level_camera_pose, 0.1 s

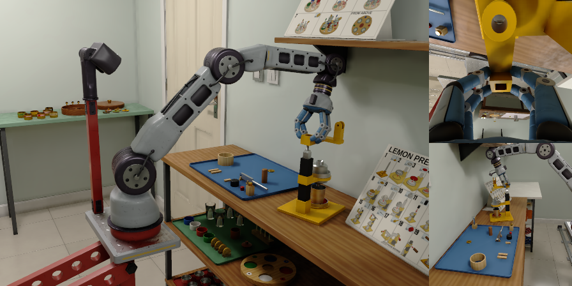R 320 346 1357, -28 92 -29, 73 1 -69, 29, tips 19 -22 146, 18 23 146, -18 23 146, -18 -22 146. Base. Camera 1449, 0 26 96, 100 -1 0
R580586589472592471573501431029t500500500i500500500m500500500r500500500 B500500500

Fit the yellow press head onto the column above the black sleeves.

R580592589474593473573500431014t500528487i500460479m500461480r500538480
